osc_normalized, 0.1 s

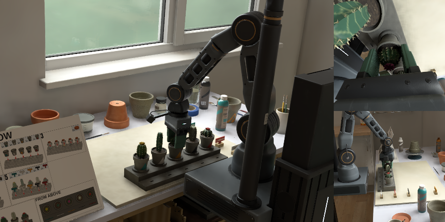R 332 99 113, -1 -1 -100, 97 -24 0, 47. Base. Camera -858 1238 846, 69 -63 -35, -65 -75 7

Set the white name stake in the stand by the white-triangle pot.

[0.000, 0.000, 0.068, 0.000, 0.000, 0.000, -0.01, 0.000, 0.000, 0.000]
